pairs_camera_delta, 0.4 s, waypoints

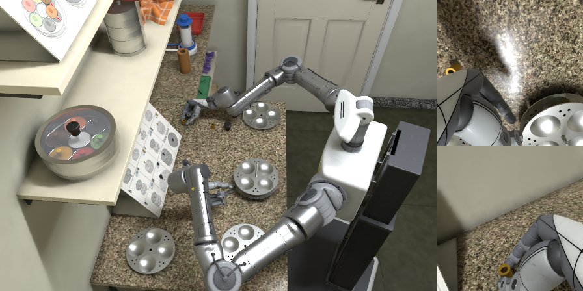R -156 -115 1747, -54 81 21, -65 -57 51, 4, tips 16 35 134, 17 63 135, 7 48 78, -11 43 69. L 39 166 1406, 91 -11 39, 17 -76 -62, 4, tips 16 -36 134, 17 -65 135, 7 -47 80, -11 -44 71. Base. Camera 2141, -4 -64 -77

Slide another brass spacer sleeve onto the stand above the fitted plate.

R: position x=+9 y=-6 z=-26 rotation rx=-0.1 ry=+0.1 rz=-0.1 grip=-4 thumb thumb_x=+1 thumb_y=+13 thumb_z=-4 index index_x=+2 index_y=-13 index_z=-4 middle middle_x=+0 middle_y=+0 middle_z=-4 ring ring_x=+0 ring_y=+0 ring_z=-4 | L: position x=+0 y=+0 z=+0 rotation rx=+0.0 ry=-0.6 rz=-0.1 grip=+1 thumb thumb_x=+0 thumb_y=+0 thumb_z=+0 index index_x=+0 index_y=+0 index_z=+0 middle middle_x=+0 middle_y=+0 middle_z=+0 ring ring_x=+0 ring_y=+0 ring_z=+0
